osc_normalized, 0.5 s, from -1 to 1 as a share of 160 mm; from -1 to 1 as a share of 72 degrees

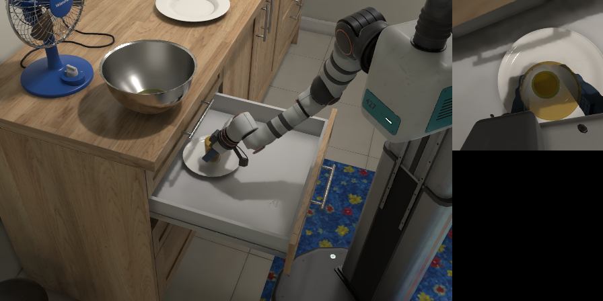R 313 -469 655, 39 -39 -83, -70 -71 0, 54. Camera 793 593 1795, -33 -64 -69, -90 43 4

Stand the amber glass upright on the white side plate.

[0.000, -0.004, -0.005, 0.000, 0.000, 0.000, -0.52]
